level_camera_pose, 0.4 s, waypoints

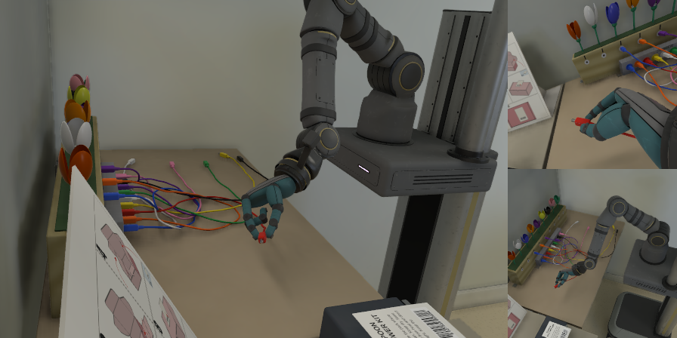R 43 322 629, 5 48 -87, -96 27 9, 2, tips 13 28 104, 13 48 106, 6 37 54. Base. Camera 413, 3 33 94, 100 -10 0
R511581407505548413404527509002t500500500i500500500m500500500 B500500500

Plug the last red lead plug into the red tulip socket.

R498573405490539408417548530001t501509497i501490497m500501498
